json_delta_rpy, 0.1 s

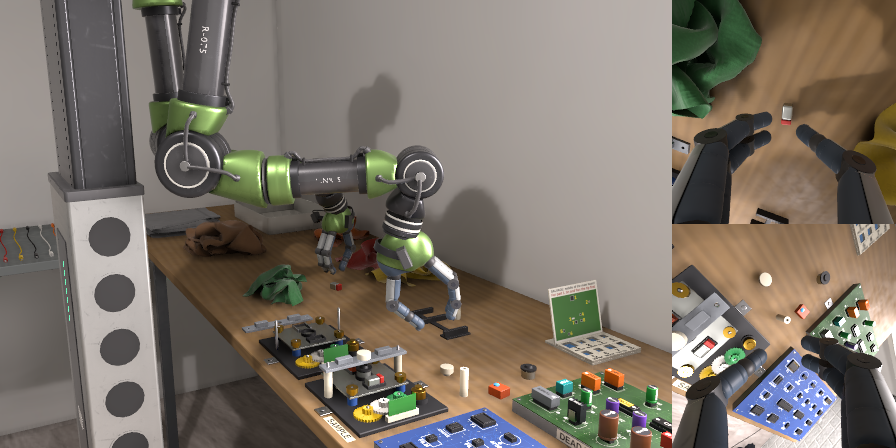R 329 -364 948, 35 -20 -91, 76 -51 41, 37, tips 0 -28 145, 12 27 146, -12 26 146. L 464 221 861, -9 -3 -100, 95 29 -9, 26, tips 0 22 145, 12 -21 147, -12 -21 147. Base. Camera -282 -1184 1330, 46 86 -22, 88 -47 -2

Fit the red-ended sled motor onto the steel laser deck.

{"left": {"position": {"x": 0.1, "y": 1.0, "z": -8.8}, "rotation": {"roll": 0.0, "pitch": 0.0, "yaw": -0.2}}}
